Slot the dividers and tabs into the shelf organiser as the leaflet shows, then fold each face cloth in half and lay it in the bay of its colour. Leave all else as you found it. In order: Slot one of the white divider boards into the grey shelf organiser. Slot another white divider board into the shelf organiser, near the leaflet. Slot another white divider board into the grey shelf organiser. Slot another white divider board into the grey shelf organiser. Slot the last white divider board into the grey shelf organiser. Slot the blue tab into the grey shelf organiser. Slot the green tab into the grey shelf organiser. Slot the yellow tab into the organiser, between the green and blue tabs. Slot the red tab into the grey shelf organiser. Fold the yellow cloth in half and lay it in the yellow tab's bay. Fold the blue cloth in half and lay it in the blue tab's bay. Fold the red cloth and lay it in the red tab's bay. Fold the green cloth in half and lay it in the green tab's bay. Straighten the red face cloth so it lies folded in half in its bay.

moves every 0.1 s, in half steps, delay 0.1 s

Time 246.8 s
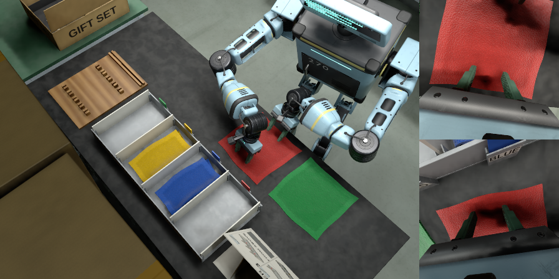C561 R533868438483598488441500581057e516817516 L570869461467591476441500581056e637812416

hold
R500500500
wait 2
R500502500 L500502500
R500506500 L500506500
R500508500 L500508500
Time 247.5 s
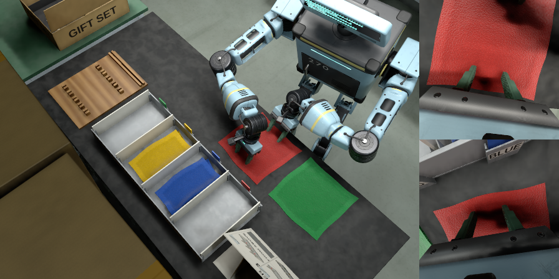C561 R533870438483598488441500581057e516818516 L570870461467591476441500581056e637812416

R500508500 L500508500
R500506500500500500497 L500508500
R500508500500500500509 L500508500
L500508500
L500510500
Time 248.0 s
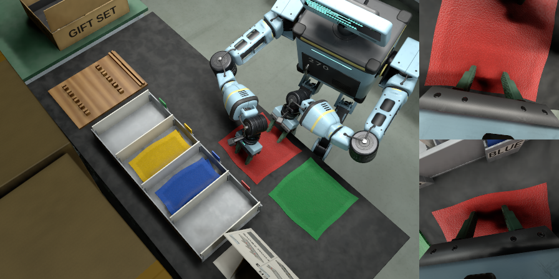C561 R533871438483598488441500581055e516818516 L570871461467591475441500581056e637813417

R501508498 L500508500
R501508498501500498492 L500508500501500498490
L500508500501500498490
hold
hold
R500506500
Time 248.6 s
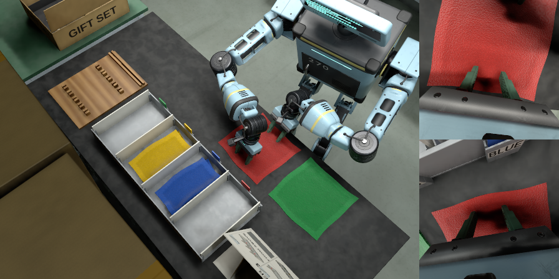C561 R533871438483598488441499581050e516818516 L569871461467591476441500581048e637813417

hold
R500506500498500499490 L500506500501500498490
R500508500498500499490 L500506500501500498490
R500508500500500500491 L500508500500500500492
hold
